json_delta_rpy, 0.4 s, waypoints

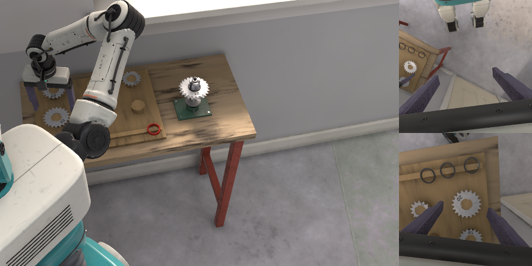R 389 -399 95, -1 -1 -100, 81 59 -1, 105. L 371 -37 394, 0 0 -100, 0 100 0, 128. Camera -546 210 1403, 32 -51 -80, -79 -61 7

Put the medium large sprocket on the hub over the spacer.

{"right": {"position": {"x": 4.1, "y": -0.8, "z": -49.2}, "rotation": {"roll": 0.5, "pitch": -0.3, "yaw": 0.5}}, "left": {"position": {"x": -0.4, "y": -0.5, "z": 0.4}}}
